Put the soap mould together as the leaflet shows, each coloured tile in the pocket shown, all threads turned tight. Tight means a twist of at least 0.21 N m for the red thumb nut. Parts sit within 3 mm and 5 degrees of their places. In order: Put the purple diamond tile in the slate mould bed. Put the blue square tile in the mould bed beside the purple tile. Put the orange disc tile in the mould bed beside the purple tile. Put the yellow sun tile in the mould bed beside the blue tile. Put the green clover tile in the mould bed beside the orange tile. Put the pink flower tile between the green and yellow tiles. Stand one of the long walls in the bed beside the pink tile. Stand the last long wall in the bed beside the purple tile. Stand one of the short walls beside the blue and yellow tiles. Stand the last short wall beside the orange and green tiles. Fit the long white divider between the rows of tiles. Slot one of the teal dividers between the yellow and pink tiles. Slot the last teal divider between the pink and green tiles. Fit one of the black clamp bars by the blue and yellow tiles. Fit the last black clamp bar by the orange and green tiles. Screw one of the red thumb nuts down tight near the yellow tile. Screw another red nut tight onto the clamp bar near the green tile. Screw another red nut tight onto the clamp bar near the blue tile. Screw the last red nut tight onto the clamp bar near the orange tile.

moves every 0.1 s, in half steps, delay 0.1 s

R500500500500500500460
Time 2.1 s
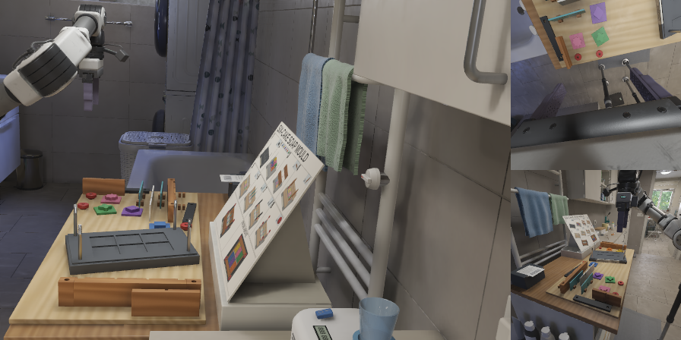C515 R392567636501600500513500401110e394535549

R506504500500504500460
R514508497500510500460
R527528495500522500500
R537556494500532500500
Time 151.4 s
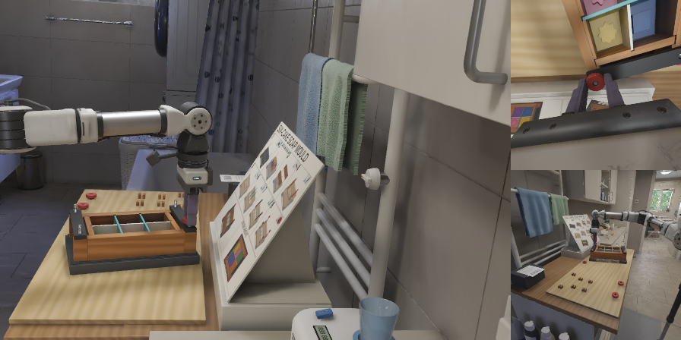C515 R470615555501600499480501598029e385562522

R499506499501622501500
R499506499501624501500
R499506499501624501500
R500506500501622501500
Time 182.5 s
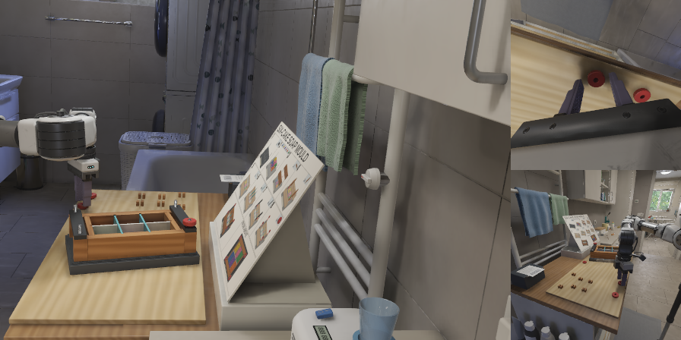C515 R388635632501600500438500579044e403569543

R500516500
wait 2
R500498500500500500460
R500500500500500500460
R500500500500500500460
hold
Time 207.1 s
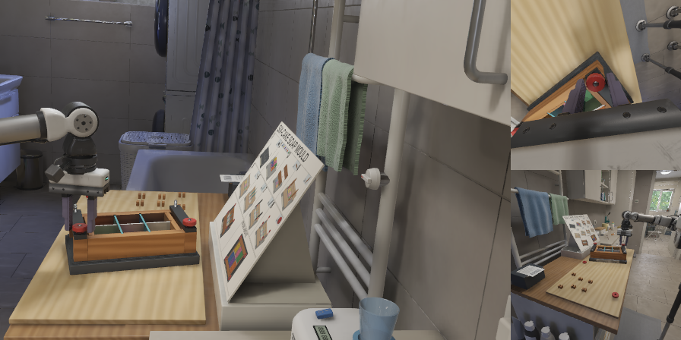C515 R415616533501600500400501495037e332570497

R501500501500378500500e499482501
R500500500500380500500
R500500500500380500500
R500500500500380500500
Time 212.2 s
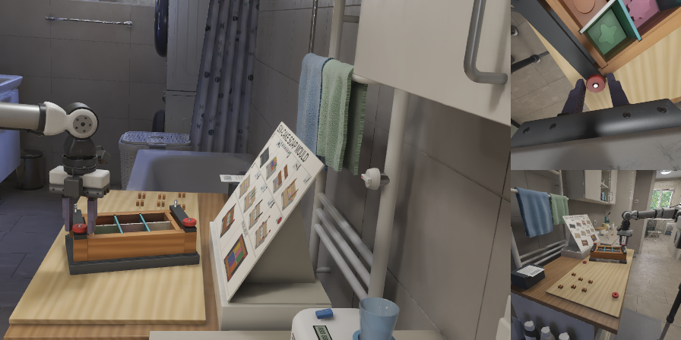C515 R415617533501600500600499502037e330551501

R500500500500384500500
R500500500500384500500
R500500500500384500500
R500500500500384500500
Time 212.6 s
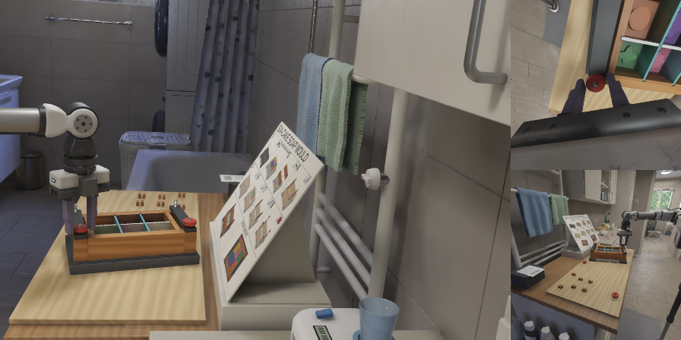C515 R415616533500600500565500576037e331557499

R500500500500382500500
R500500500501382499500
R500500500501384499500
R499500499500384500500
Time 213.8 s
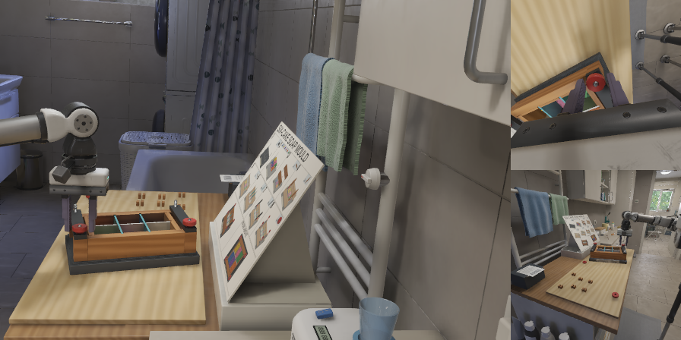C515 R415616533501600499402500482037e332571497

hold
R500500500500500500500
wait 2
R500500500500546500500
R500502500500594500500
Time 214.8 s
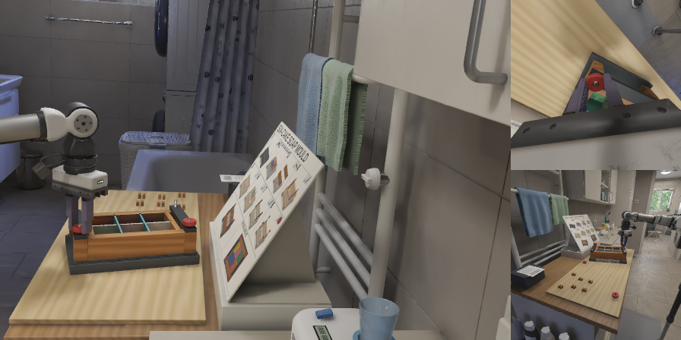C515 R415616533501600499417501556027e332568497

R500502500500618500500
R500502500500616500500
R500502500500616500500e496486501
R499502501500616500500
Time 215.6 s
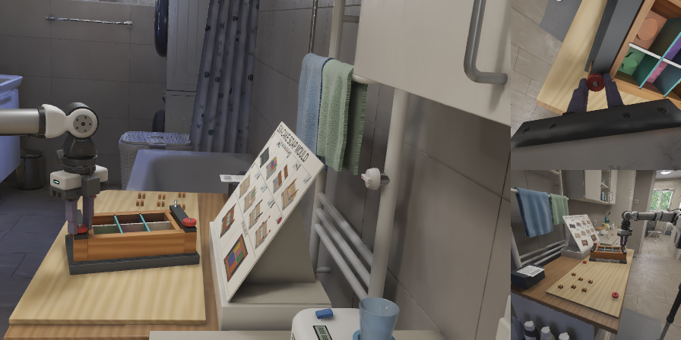C515 R415616533501600499565500576027e331559499

R500502503500616500500
R500502503501618501500e497476506
R500502503501618501500
R500502503501618501500
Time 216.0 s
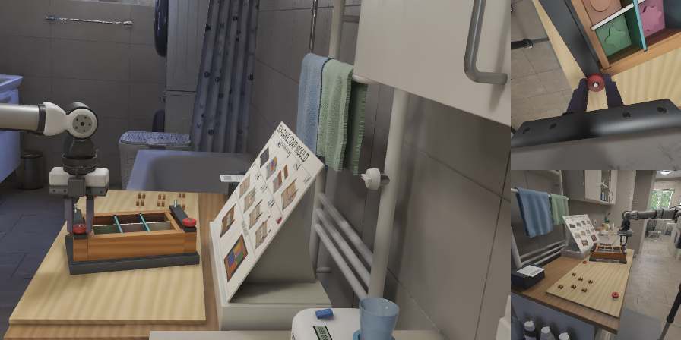C515 R415616533501600499600499504027e330553500

R500502503500620500500
R500502500500614500500e499470510
R499502499501576501500
hold
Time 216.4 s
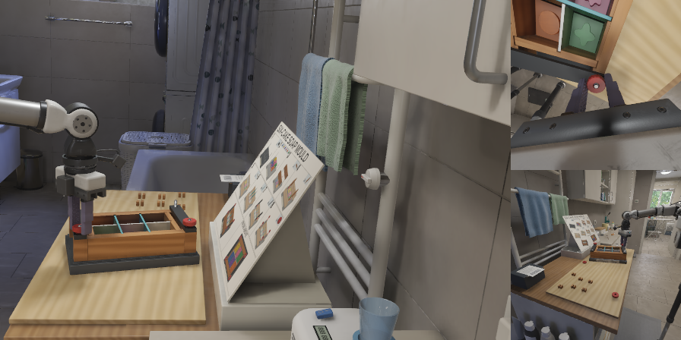C515 R415617534501600499573499432029e330546503

hold
hold
R499500501500502500510
hold
hold
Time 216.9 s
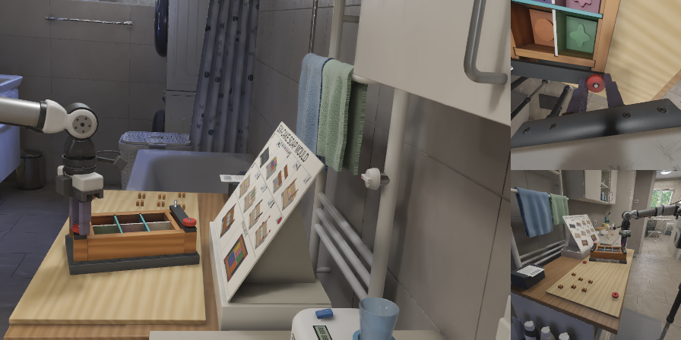C515 R415617533501600500569499427028e330545503

hold
hold
R501500499
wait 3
R500482500
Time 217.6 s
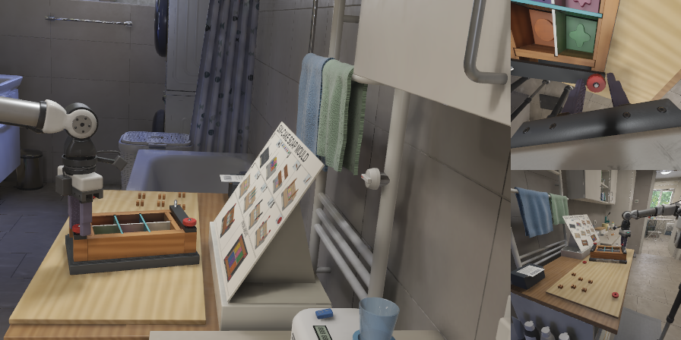C515 R415617533501600500569500427038e330545503

R499466501500498500500
R500458508500494500500
R500464517500486500507e503502500
R499470533500474500500e511510497
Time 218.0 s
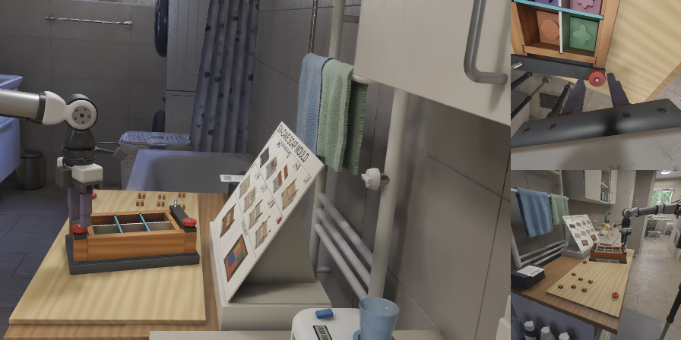C515 R415611534501600500570499428038e329543504

R496478547500464500500e516508498
R496486564500450500500e523504500
R495494576500440500500e535508501
R493500588500430500500
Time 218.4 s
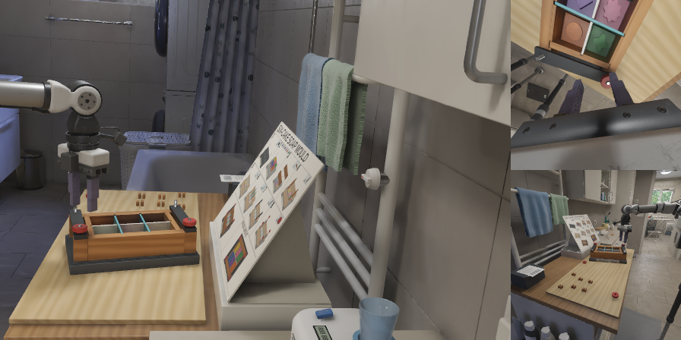C515 R415606543501600500586499448045e333544503

R490506593500426500500
R488510598500422500500
R487514599500422500500
R486516598500422500500
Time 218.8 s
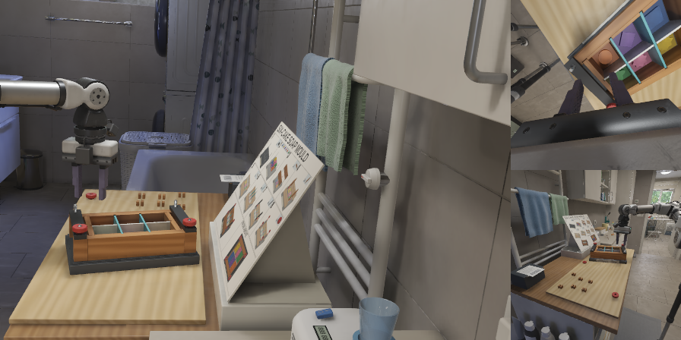C515 R413607563501600500600499498045e343546504

R484516596500422500500
R483516598500422500500e578524520
R481516599503422500500
R480518598503424500500
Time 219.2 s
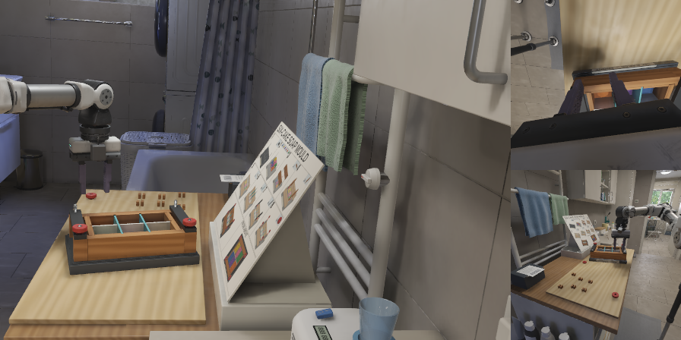C515 R410610583501600499585500553045e359550508

R477518595500424500500
R476516596500422500500
R474516598500422500500
R473516596500422500500
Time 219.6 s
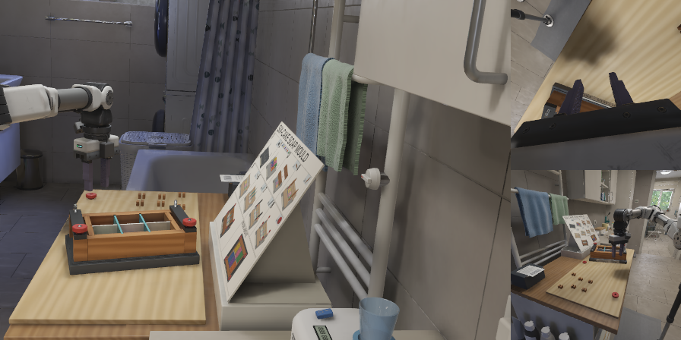C515 R405614604501600500544500590045e376553517

R471518595501422499500
R470518597501422499500
R467518597500424500500e576526588
R467522597500424500500e569524595
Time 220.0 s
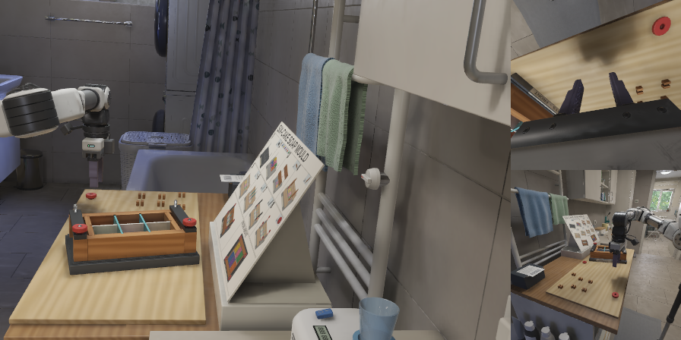C515 R399617624502600500488500599045e393555533

R466526595501424501500e559522600
R467528588500428500500e551520597
R467530580500436500500
R472532565501446499500
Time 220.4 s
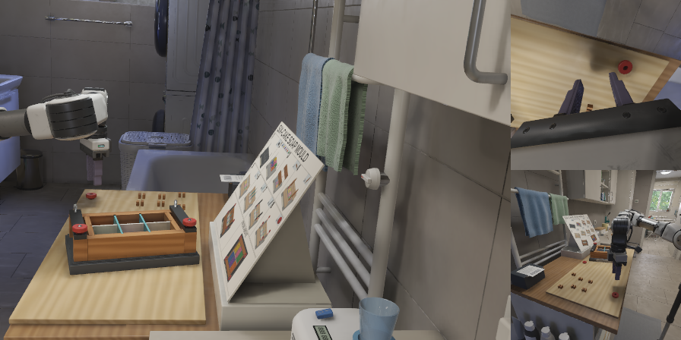C515 R392623644501600500438501579045e407560554

R478534551503458500500
R486534534500472500500
R492532520500484500500
R494520509
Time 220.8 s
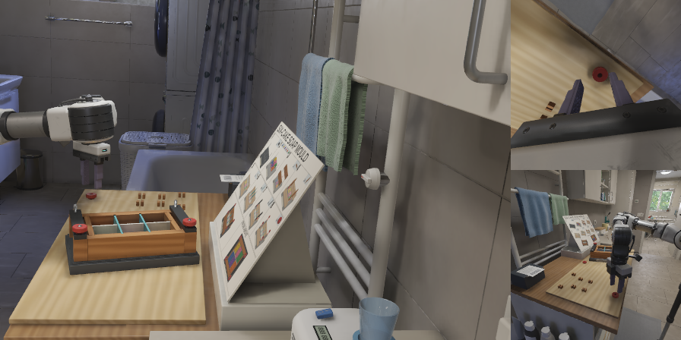C515 R387630655501600500417501555045e412564568

hold
R500500500
hold
R501502499
R500512500
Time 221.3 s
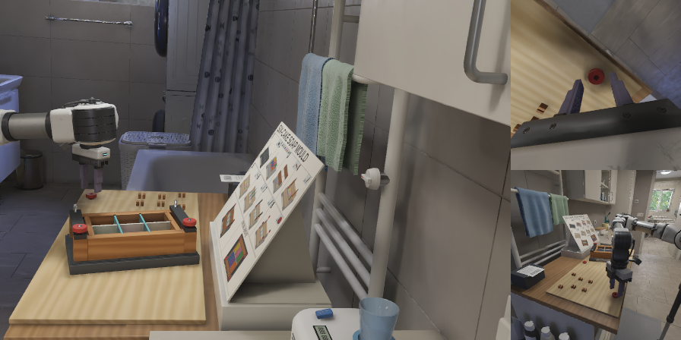C515 R387632656501600500415501553045e412566569

R500522500
R499528501
R500528500
R500518500
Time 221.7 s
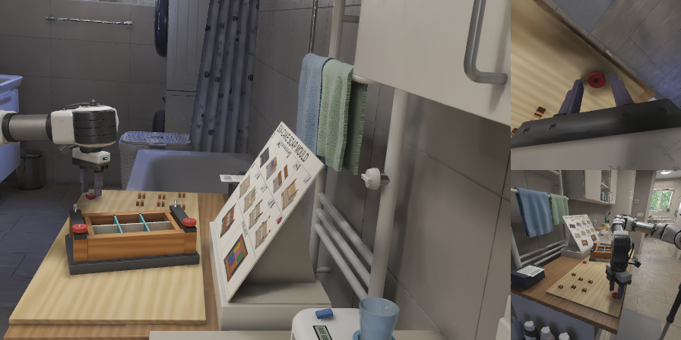C515 R387636656501600500415501553045e412567570

R500506500
hold
R500500500500500500460
R500500500500500500460
R500500500500500500460
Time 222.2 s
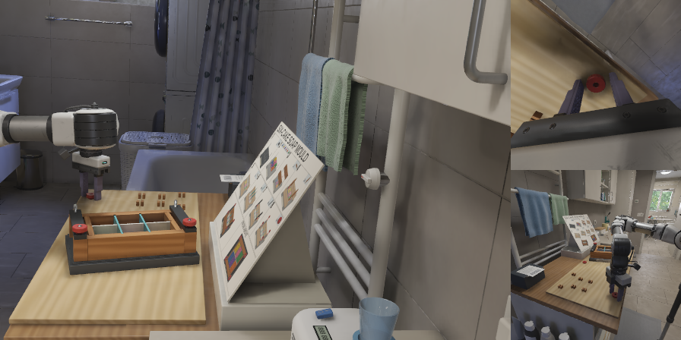C515 R387638656501600500415501553045e413568570

hold
R500500500500500500471
hold
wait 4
R501486499500498500500
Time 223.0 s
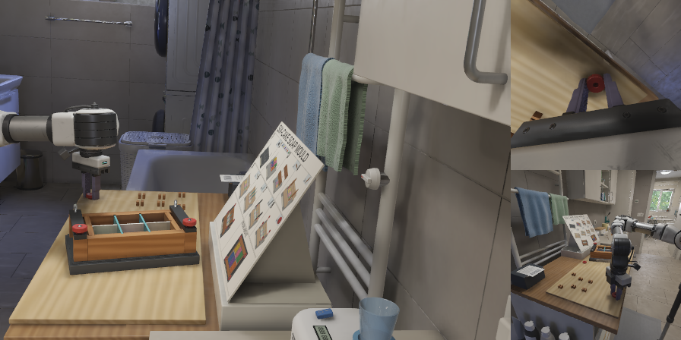C515 R387638656501600500415501553027e413569570

R506472494500494500500
R515464484500484500500
R529464473500470500500
R545464457500454500500
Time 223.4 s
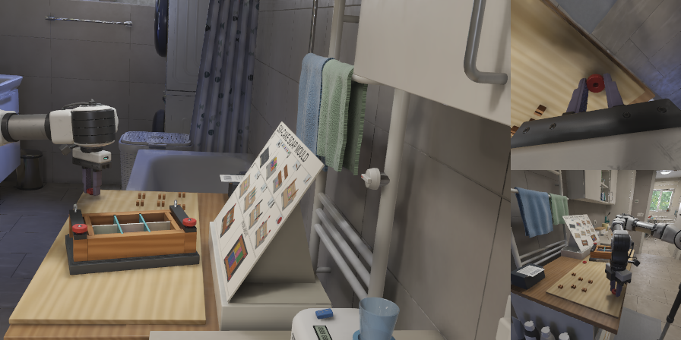C515 R388634655502600500413501549027e412566567

R557464444500442500500
R566464436500432500500
R571466430499426501500
R574470430497424500500
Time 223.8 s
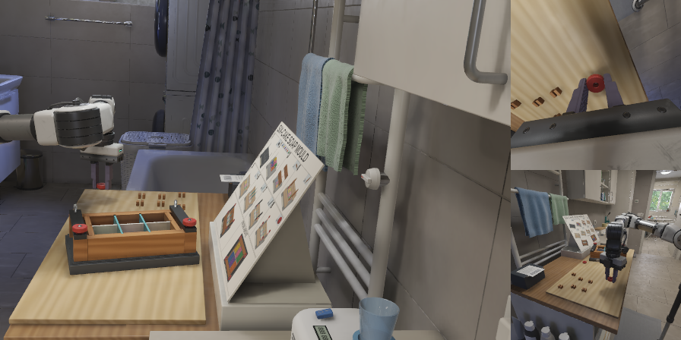C515 R399626644501600501401501511027e407565553

R574472430499424499500
R574472430500424500500
R574472430500424500500
R573474428499422499500
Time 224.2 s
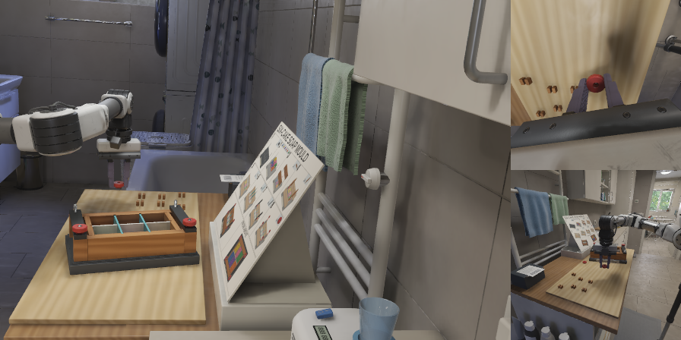C515 R415620629501600501409501458027e400566539

R573474428499422499500
R574474430499424499500
R576474428500424500500
R574476430500424500500e481492479
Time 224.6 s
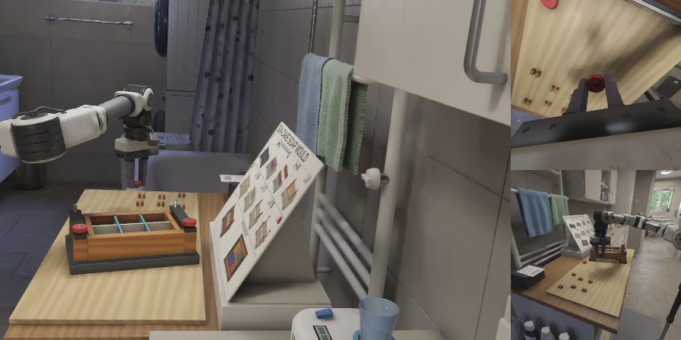C515 R430614614501600500444501417027e394568531

R573478428499424499500e483474486
R574480430499424499500e489478492
R573484431499424499500e494496494
R566492438499432499500
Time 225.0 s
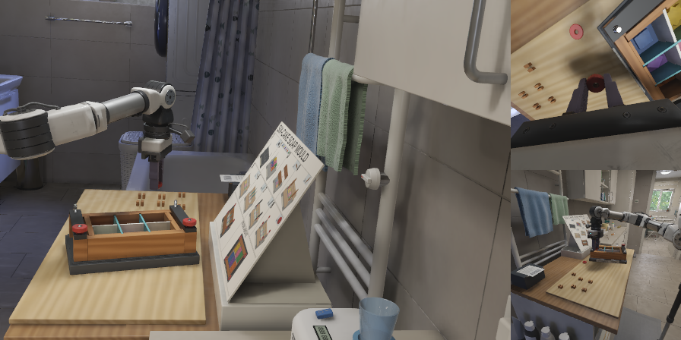C515 R445609599501600500495500400027e391565527

R553500448499444499500
R536508466500460500500
R522514477500476500500
R510512490499488499500
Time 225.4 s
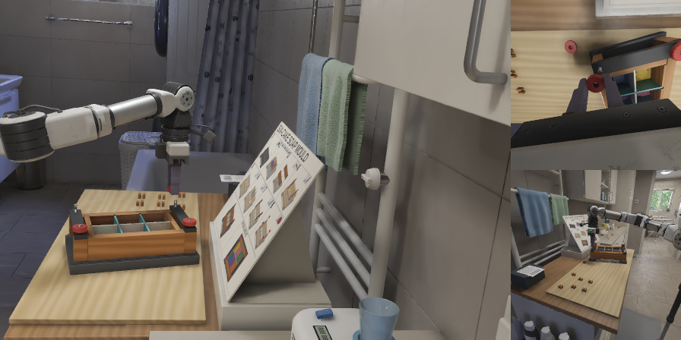C515 R457609588500600500535500406027e391567527

hold
R500500500
hold
hold
R501506501
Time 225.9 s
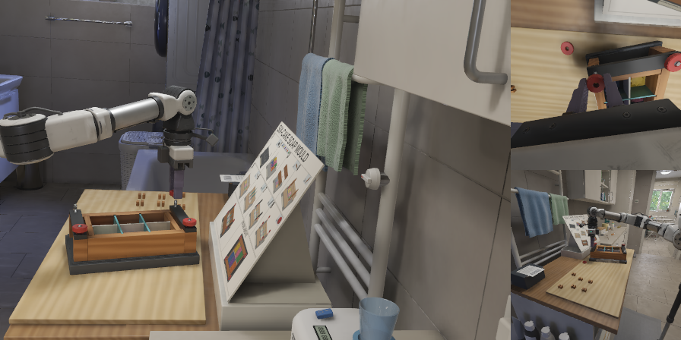C515 R458611587501600499540499408027e391567527

R500512503
R500514503
R500514500
R499514499
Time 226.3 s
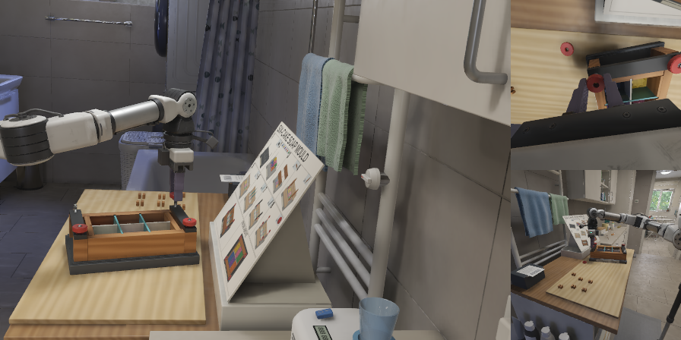C515 R458612587501600499540499408027e391568527

R499514499
R500512500
R500510500
R500506500
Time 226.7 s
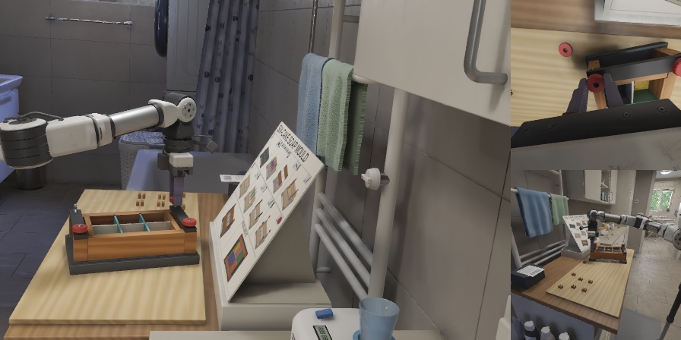C515 R458615587501600499540499408027e391570526

hold
hold
R500502500500548500500
R500502500500596500500
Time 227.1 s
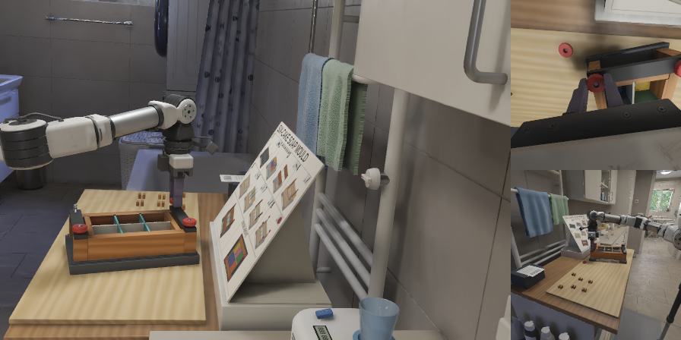C515 R458616587501600500538499407027e391570526

R500502500500620500500
R500502500500620500500
R500502500500620500500e500498500
R500502500500620500500
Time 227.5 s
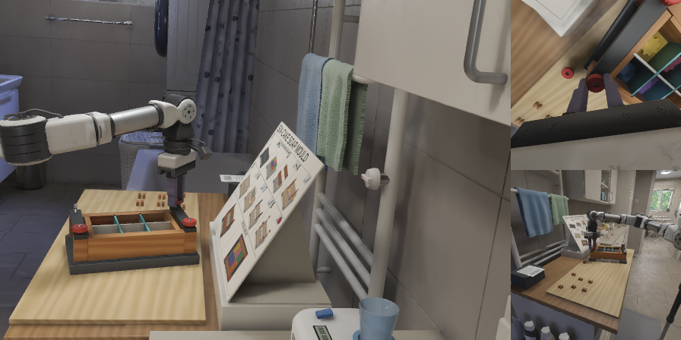C515 R458616587501600499456500410027e391568526

R500502500500620500500
R500502500500620500500
R500502500500622500500
R500502500500622500500
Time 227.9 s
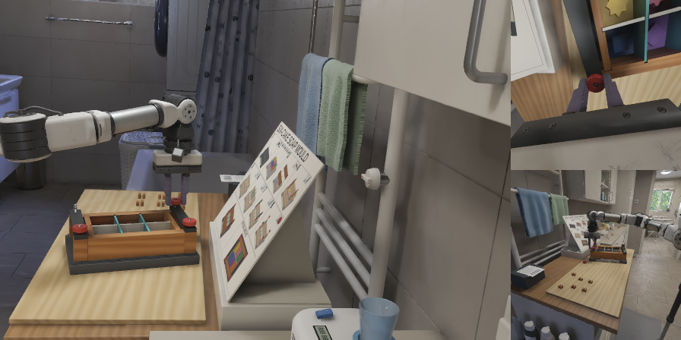C515 R458616587501600499403501475027e391567527

R500502500500620500500
R500502500500620500500
R500502500500620500500e499496499
R500502500500620500500
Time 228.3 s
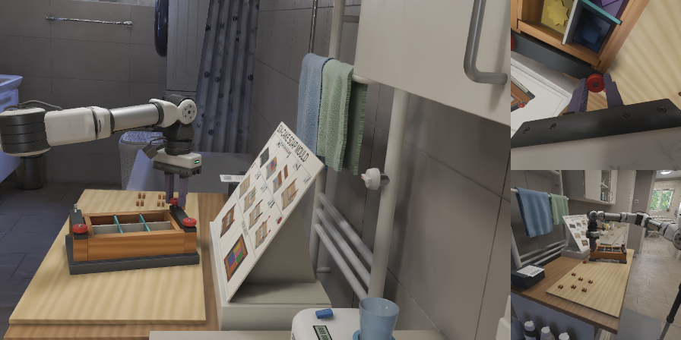C515 R458616587501600499418501557027e390564527

R500502500500620500500
R500502500500620500500
R500502500500620500500
R500502500500620500500
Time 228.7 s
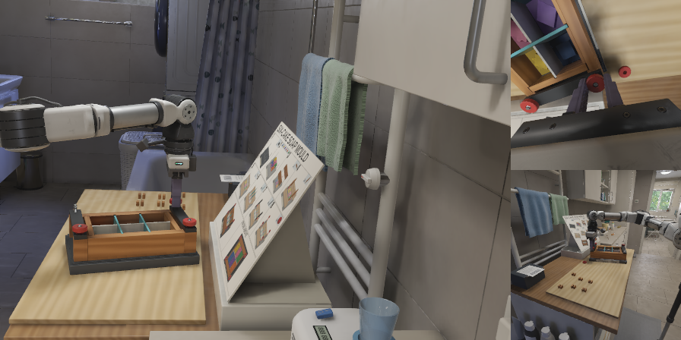C515 R458616587501600500490500600027e390562527

R500502500500620500500
R500502500500620500500
R500502500500622500500
R500502500500622500500e499486504
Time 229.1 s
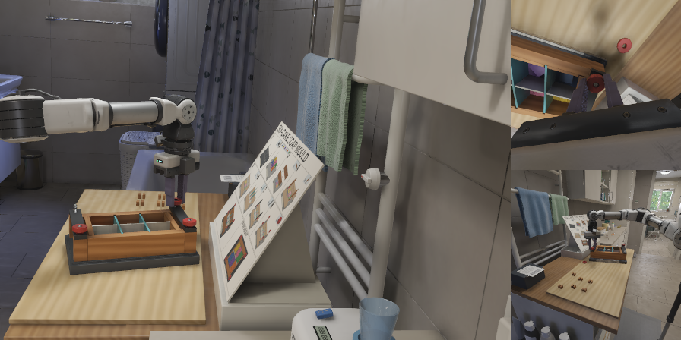C515 R458616587501600500569500572027e389558527

R500502500499620501500
R500502500500620500500
R500502500500620500500
R500502500499612501510
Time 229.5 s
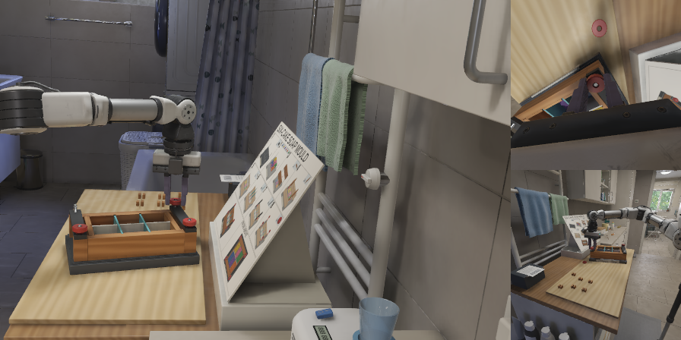C515 R458616587501600500600499494027e388554528

R500502500500572500500
R500502500500528500500
hold
hold
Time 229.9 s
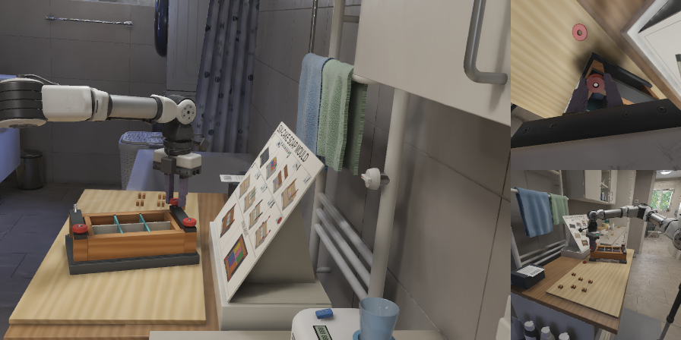C515 R458616587501600500588499453029e388550529

R500500500500500500500
hold
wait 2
R500500500500452500500
R500500500500404500500
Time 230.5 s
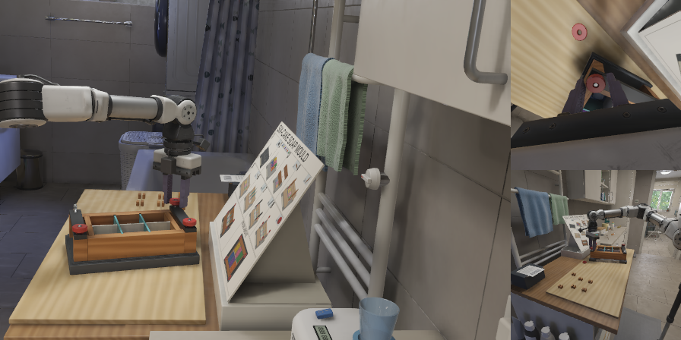C515 R458616587501600499589499455037e388550529

R500500500500380500500e504530493
R500500500500380500500
R500500500500380500500
R500500500500380500500
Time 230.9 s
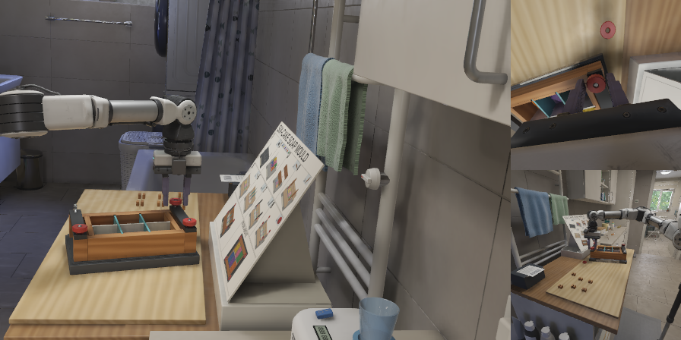C515 R458616587501600500593499536037e389555528

R500500500500380500500
R500500500500380500500
R500500500500380500500
R500500500500380500500
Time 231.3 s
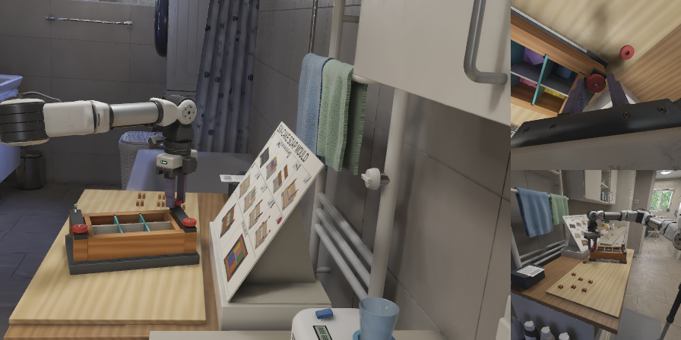C515 R458616587500600499533500594037e389559527

R500500500500380500500
R500500500500380500500
R500500500500380500500
R500500500500380500500
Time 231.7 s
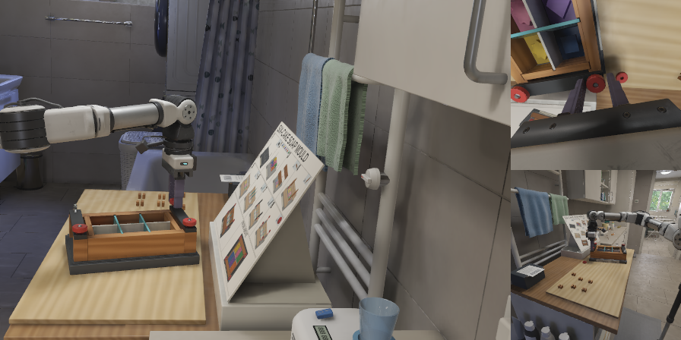C515 R458616587501600499450501586037e390562527

R500500500500378500500
R500500500500378500500
R500498500500380500500
R500500500500380500500
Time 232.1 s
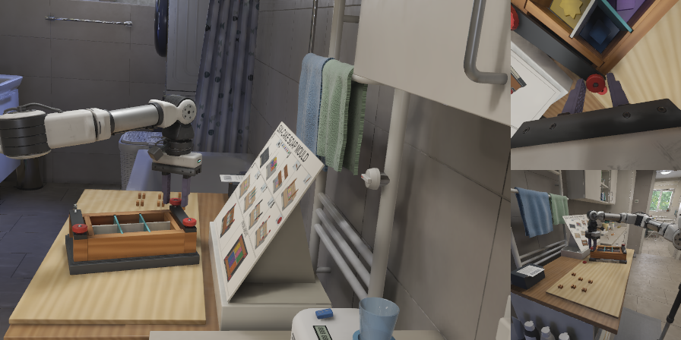C515 R458616587501600499401501517037e390565526

R500500500500380500500
R500500500500380500500
R500498500500380500500
R500500500500380500500
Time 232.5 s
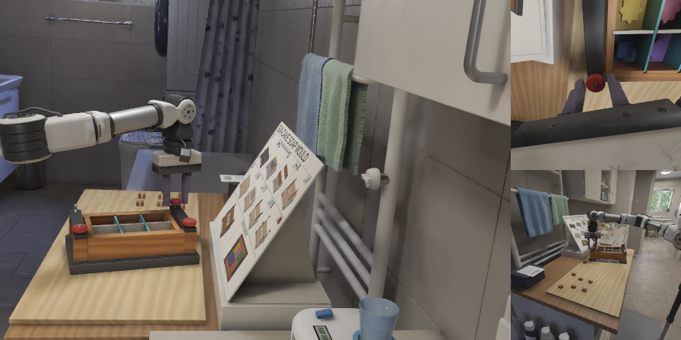C515 R458616587501600499423501436037e390567526

R500500500499380501500
R500500500499380501500
R500500500500380500500
R501500499500388500463
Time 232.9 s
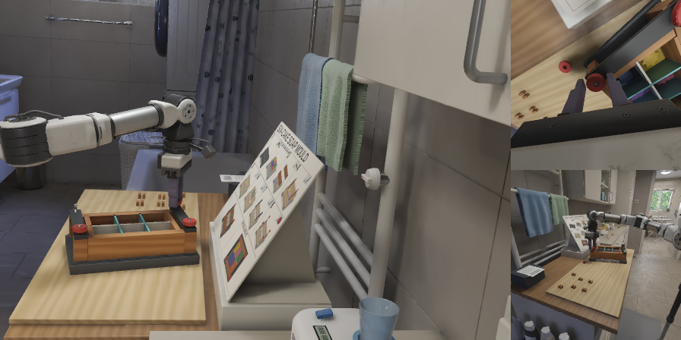C515 R458616587501600499498499400037e391569526

R501500499500428500500
R501500501500472500500
R500500500
R500500500500500500500
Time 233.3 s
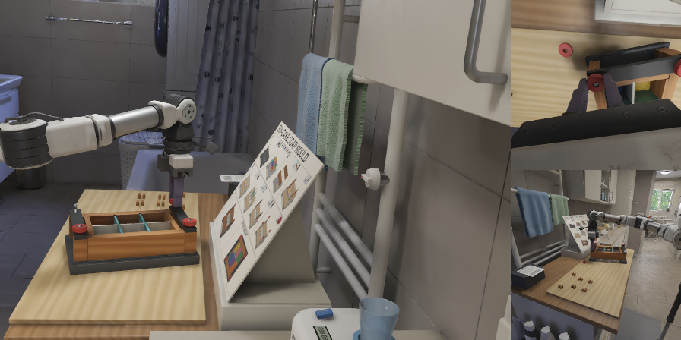C515 R458616587501600500540499408027e391570526

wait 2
R500500500500548500500
R500500500500596500500
R500500500500618500500e500498500
R500500500500620500500
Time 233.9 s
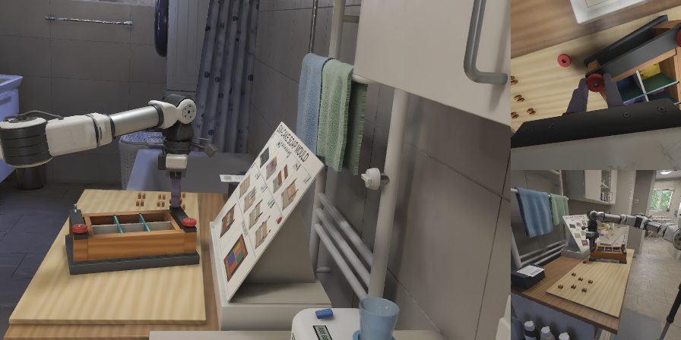C515 R458616587501600499498499400027e391569526

R500500500500620500500
R500500500500620500500
R500500500500620500500
R500500500500622500500
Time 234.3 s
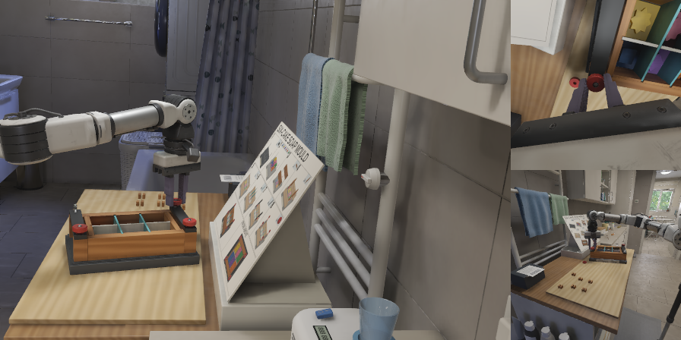C515 R458616587501600499423500436027e391568526

R500500500500622500500e500496500
R500500500500620500500
R500500500500620500500
R500500500500620500500
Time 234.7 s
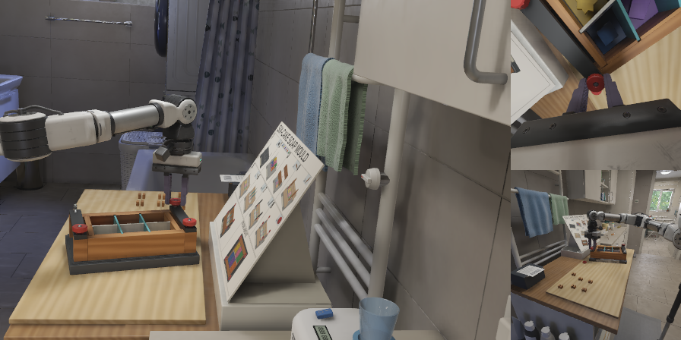C515 R458616587501600499402501518027e390566526

R500500500500620500500
R500500500500620500500
R500500500500620500500
R500500500500620500500
